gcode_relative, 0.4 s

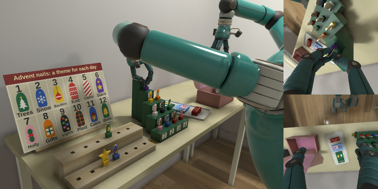R 393 -197 296, 0 0 -100, 0 100 0, 126, tips 0 -75 146, 12 74 147, -12 74 147. L 578 107 199, -9 -43 -90, 72 60 -36, 0, tips 0 6 145, 12 -8 146, -12 -4 145. Base. Camera -59 794 449, 66 -68 -32, -71 -70 4

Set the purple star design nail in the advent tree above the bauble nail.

T2 G91 G1 X0.0 Y0.1 Z1.7 A0.0 B0.0 C0.0 S3.2
T2 M100 (thumb) 0.0 6.5 0.9
T2 M100 (index) 0.0 -8.3 1.3
T2 M100 (middle) 0.0 -6.0 0.6
